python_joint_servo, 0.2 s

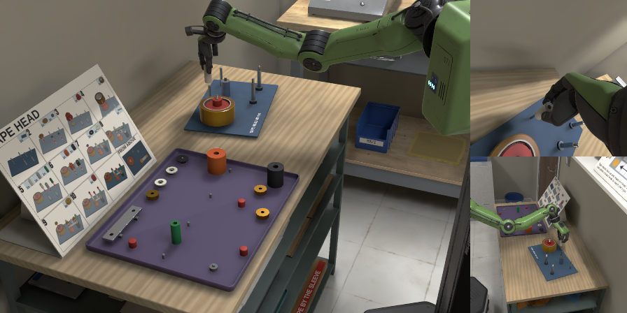R joints 45 45 60 -92 57, 528 -631 141, 0 1 -100, 7 -100 -1, 13, tips 15 32 124, 24 60 126, 6 60 125, -10 43 56. Torso joints 687. Base. Camera 741 1077 918, -14 -83 -54, -98 18 -2
arm.servo_j([0.782, 0.785, 1.040, -1.610, 0.993])
arm.gripper.move(0.013)
arm.move_thumb(0.015, 0.032, 0.124)
arm.move_index(0.024, 0.060, 0.126)
arm.move_middle(0.006, 0.060, 0.125)
arm.move_ring(-0.010, 0.043, 0.056)
torso.move(0.687)
base.move(0.000, 0.000, 0.000)

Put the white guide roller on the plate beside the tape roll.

arm.servo_j([0.782, 0.795, 0.990, -1.565, 0.996])
arm.gripper.move(0.000)
arm.move_thumb(0.016, 0.049, 0.118)
arm.move_index(0.022, 0.051, 0.122)
arm.move_middle(0.006, 0.052, 0.122)
